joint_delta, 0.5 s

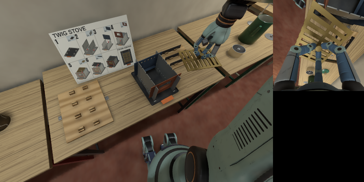R joints 22 7 97 5 66 -29, 411 -160 222, 1 1 -100, 100 8 1, 14, tips 0 -15 146, 14 8 146, -12 7 146. Torso joints 197. Camera 41 202 615, 47 -6 -88, -12 -99 0

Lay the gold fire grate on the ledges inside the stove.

R377452483477554957514t500529481i463479467m535481468
